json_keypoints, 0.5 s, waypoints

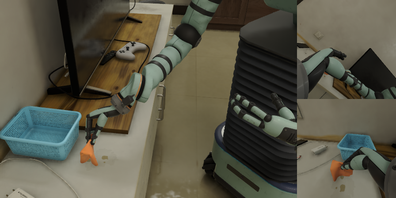R 678 -231 54, 57 40 -72, 58 -82 1, 0, tips 13 38 105, 13 48 107, 5 38 52. L 445 91 279, -32 -93 17, -94 29 -16, 81, tips 13 10 103, 18 -89 104, 3 -89 105. Camera 928 348 614, -51 -65 -56, -79 61 1
{"right": {"points": [610.1, -278.1, 141.0, 672.2, -222.4, 54.2, 683.8, -238.7, 54.3], "thumb": [13.3, 37.6, 105.2], "index": [13.4, 48.2, 106.5], "middle": [5.2, 37.9, 52.3]}, "left": {"points": [483.8, 202.6, 258.5, 397.9, 105.6, 271.4, 492.7, 76.0, 287.3], "thumb": [12.7, 10.3, 103.3], "index": [17.8, -89.0, 104.3], "middle": [3.4, -89.5, 105.3]}}

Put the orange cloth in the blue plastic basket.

{"right": {"points": [567.5, -241.8, 90.4, 629.9, -186.5, 3.6, 641.4, -202.8, 3.7], "thumb": [15.2, 58.9, 97.1], "index": [17.3, 27.2, 98.5], "middle": [5.2, 38.3, 51.9]}, "left": {"points": [483.5, 202.8, 258.4, 397.6, 105.9, 271.4, 492.5, 76.3, 287.4]}}
